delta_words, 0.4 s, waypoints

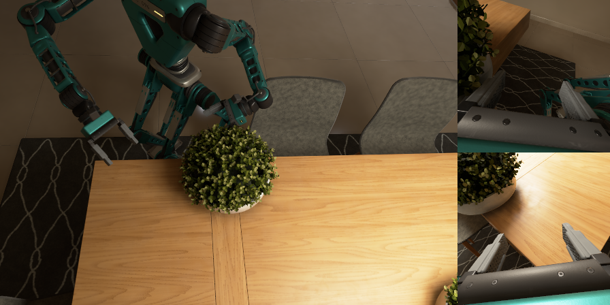R -255 858 524, 65 56 -52, -60 -5 -80, 94. L 22 917 695, -85 47 -25, -28 0 96, 94. Camera 1711, 8 84 53, 100 -9 0

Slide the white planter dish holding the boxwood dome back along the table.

R right 0 L right 8 down 4 near 42 ccw 1 open 1
